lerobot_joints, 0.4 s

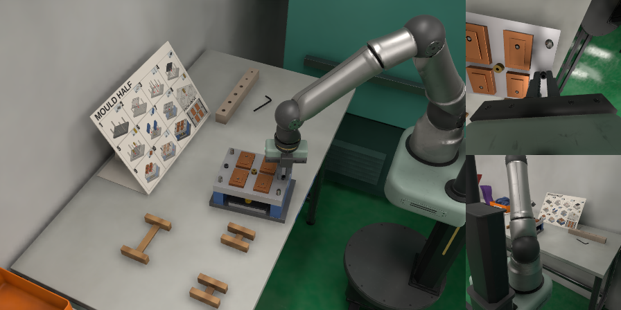R joints -56 29 -13 96 8 55 106, 408 384 977, 0 0 -100, -92 -40 0, 11. Torso joints 509. Base. Camera 140 1263 1991, 30 -63 -72, -90 -43 0
{"j1.pos": -55.6, "j2.pos": 28.9, "j3.pos": -12.7, "j4.pos": 96.5, "j5.pos": 7.6, "j6.pos": 55.3, "j7.pos": 106.5, "grip.pos": 10, "t1.pos": 509.1, "forward.pos": 0.0, "left.pos": 0.0, "turn_left.pos": 0.0}

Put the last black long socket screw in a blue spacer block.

{"j1.pos": -62.4, "j2.pos": 29.9, "j3.pos": -22.0, "j4.pos": 96.7, "j5.pos": 13.2, "j6.pos": 55.7, "j7.pos": 144.6, "grip.pos": 0, "t1.pos": 509.2, "forward.pos": 0.0, "left.pos": 0.2, "turn_left.pos": 0.0}
